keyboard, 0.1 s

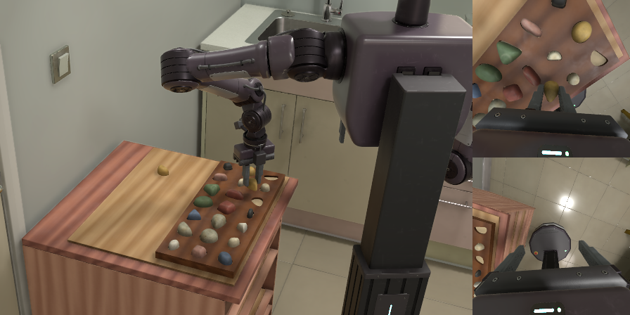R 428 932 1731, 0 100 0, 100 0 10, 110. L 101 1029 1621, 1 100 0, 90 -1 43, 29. Base. Camera 1915, 3 51 86, 100 -5 0

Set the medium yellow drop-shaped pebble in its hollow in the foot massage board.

L> d5 f3 s8 e4 x5
